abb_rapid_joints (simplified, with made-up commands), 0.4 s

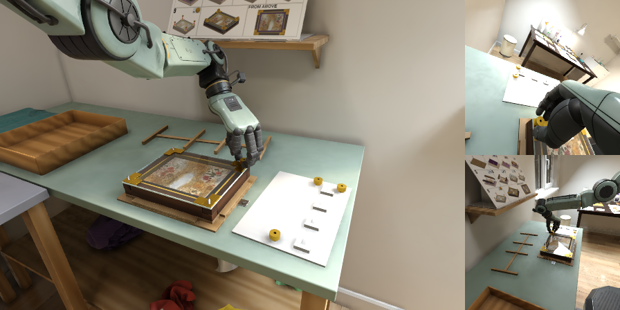R joints -31 46 33 -30 -101 125, 644 212 72, 0 0 -100, -7 -100 0, 21, tips 19 35 148, 31 76 149, 8 76 149, -13 51 68. Torso joints 740. Base. Camera 242 -281 411, 53 71 -46, 79 -61 -3
MoveAbsJ [-31.4,46.2,33.1,-30.3,-101.3,125.4], v10, fine, tool0;
g_MoveTo 21.4;
Set_thumb [19.3,35.4,148.1];
Set_index [31.0,75.9,149.5];
Set_middle [8.2,75.9,149.2];
Set_ring [-13.4,51.4,68.2];
Set_torso [740.0];
Set_base [0.0,0.0,0.0];

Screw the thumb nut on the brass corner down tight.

MoveAbsJ [-31.8,42.7,40.2,-31.9,-101.9,119.7], v80, fine, tool0;
g_MoveTo 29.9;
Set_thumb [19.3,31.3,148.1];
Set_index [30.8,80.8,149.5];
Set_middle [8.2,80.7,150.1];
Set_ring [-13.4,48.7,78.2];
Set_base [-0.2,0.0,0.0];
